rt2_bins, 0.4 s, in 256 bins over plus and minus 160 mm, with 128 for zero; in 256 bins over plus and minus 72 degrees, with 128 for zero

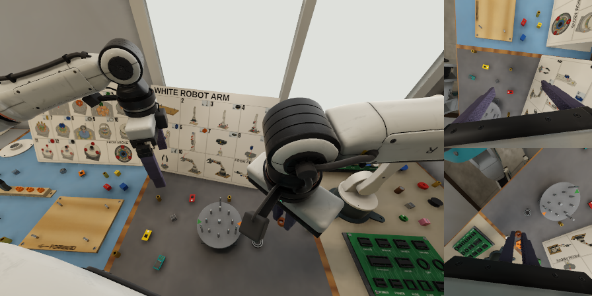R 337 -53 139, 17 -18 -97, 54 84 -6, 17. L 390 280 149, 0 0 -100, 87 50 0, 128. Base. Head 18 44. Camera 149 25 497, 69 22 -69, 31 -95 0

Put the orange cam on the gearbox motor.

0 120 209 123 132 127 132 255 128 128 128 128 128 128 0 128 128 128 128 128
